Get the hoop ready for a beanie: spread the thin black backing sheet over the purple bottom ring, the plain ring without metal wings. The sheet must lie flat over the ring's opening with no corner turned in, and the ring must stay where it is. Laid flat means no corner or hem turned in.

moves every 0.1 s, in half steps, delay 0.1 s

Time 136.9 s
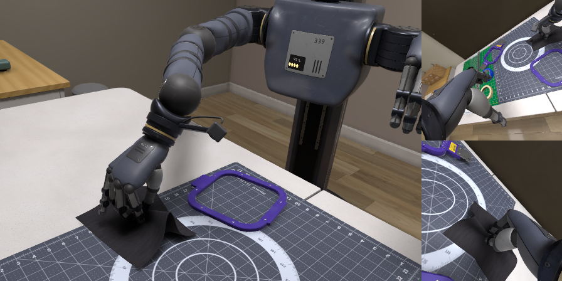C526 R475601378497600502436499423000t515536625i521548625m504547626r488547621l472590609e494547478 L579547382500600500556500583096t515512623i521394624m504394625r487393622l472396602e660542412

R512452508
R521452513
R524462516
R515478511
R506492504
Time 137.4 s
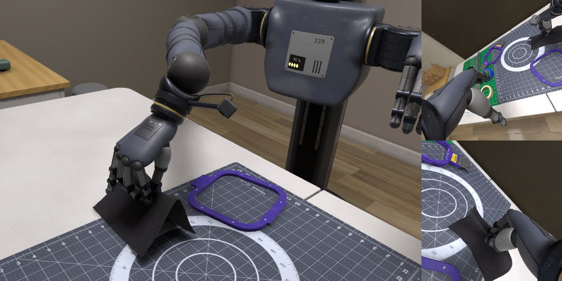C526 R480590381497600501436499423000t515536625i521548625m504547626r488547621l472590609e489541481 L579547382500600500556500583096t515512623i521394624m504394625r487393622l472396602e660542412

hold
hold
R513486499504490494500
R531472502511482489500
R560470510516476487500
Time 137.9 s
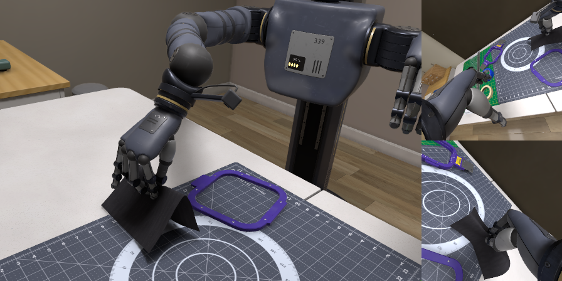C526 R483587382501600505441504419000t515536625i521548625m504547626r488547621l472590609e491540480 L579547382500600500556500583096t515512623i521394624m504394625r487393622l472396602e660542412

R585480517518474486500
R602492527518472486500
R605502534519472488500
R601508545520474490500
R595510552518476491500
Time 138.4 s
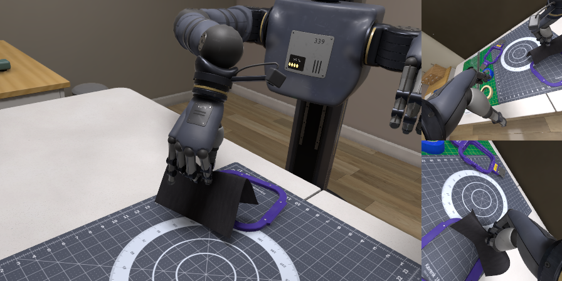C526 R509586390508597523464524410000t515536625i521548625m504547626r488547621l472590609e492538479 L579547382500600500556500583096t515512623i521394624m504394625r487393622l472396602e660542412

R581512560512482493500
R570514564507490495500
R553514560504496498500
R538516551502498499500
R523522536498500501500
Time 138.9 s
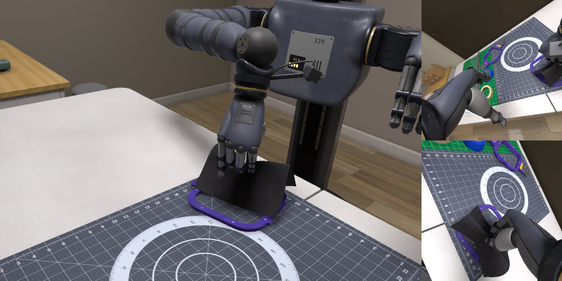C526 R526589405508595529474530408000t514536625i521548625m504547626r488547621l472590609e486539483 L579547382500600500556500583096t515512623i521394624m504394625r487393622l472396602e660542412

R514528523494500500500
R506530508488500503500
R499530498484500504500
R495528493484500504500
R492526492486500503500
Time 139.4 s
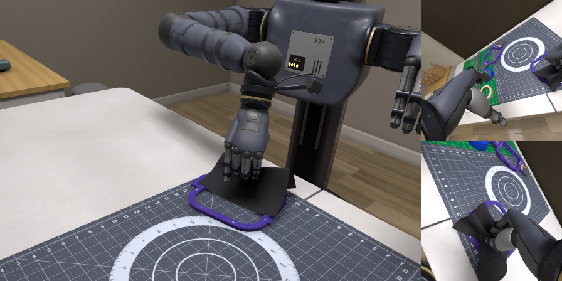C526 R527597407505598519473520406000t514536625i521548625m504547626r488547621l472590609e482543486 L579547382500600500556500583096t515512623i521394624m504394625r487393622l472396602e660542412

R492518492490500502500
R496512495494500502500
hold
R500504500498500501500
R500502500
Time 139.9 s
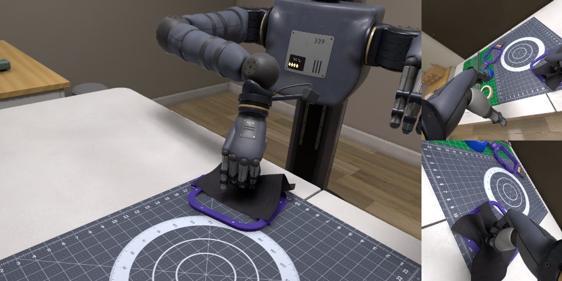C526 R526599406504599514473514405000t514536625i521548625m504547626r488547621l472590609e481544487 L579547382500600500556500583096t515512623i521394624m504394625r487393622l472396602e660542412

hold
hold
R502486499507500497500
R501472497515500494500
R499460498519498494500
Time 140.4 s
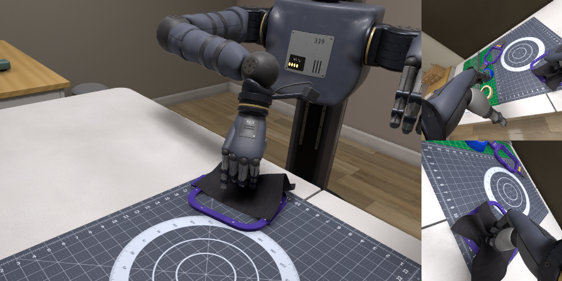C526 R526597406506598519473520406000t514536625i521548625m504547626r488547621l472590609e482543486 L579547382500600500556500583096t515512623i521394624m504394625r487393622l472396602e660542412

R500456500522496495500
R507458506524496495500
R512466512521496493500
R513480516517496495500
R511492517512498497500
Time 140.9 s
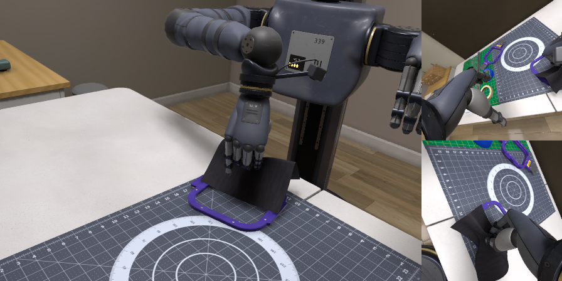C526 R528588409510592537478538410000t514536625i521548625m504547626r488547621l472590609e487538482 L579547382500600500556500583096t515512623i521394624m504394625r487393622l472396602e660542412

R506498510
hold
hold
hold
R503508501498494501500
R503516503494486500500
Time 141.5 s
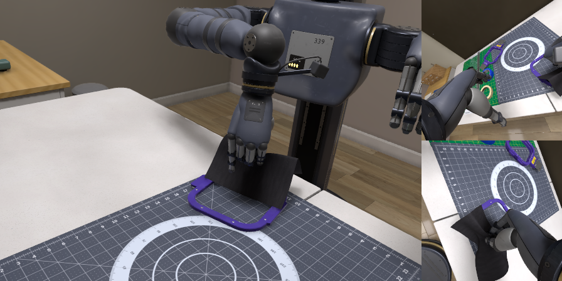C526 R529587410510592539478540411000t514536625i521548625m504547626r488547621l472590609e487538482 L579547382500600500556500583096t515512623i521394624m504394625r487393622l472396602e660542412

R504520505490484502500
R502522504486486503500
R497522497486492502500
R492522492486496502500
R489522489484500502500
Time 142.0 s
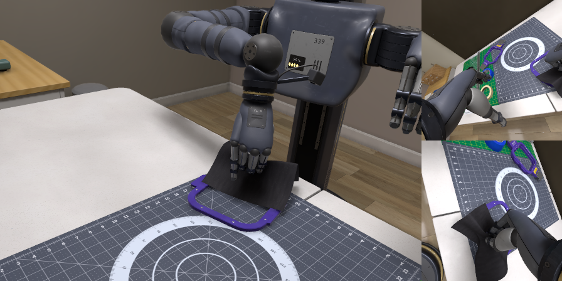C526 R529593410504595530488530406000t514536625i521548625m504547626r488547621l472590609e483542485 L579547382500600500556500583096t515512623i521394624m504394625r487393622l472396602e660542412

R489522489482500503500
R492520490483500501500
R492518492486500502500
R495514493490500502500e492518508
R498510496494500500500
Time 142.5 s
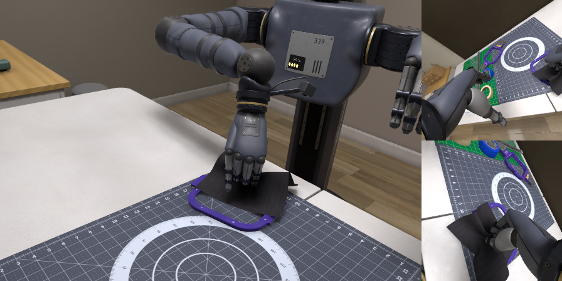C526 R527599406502599516488516402000t514536625i521548625m504547626r488547621l472590609e480545488 L579547382500600500556500583096t515512623i521394624m504394625r487393622l472396602e660542412

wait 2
R498502501
hold
R500502500498500501500
R500502500492500501500t501507497i500501500m500504500r499506501l500498501
R500502500487500501500t501492500i500517502m499519502r498517503l500495501
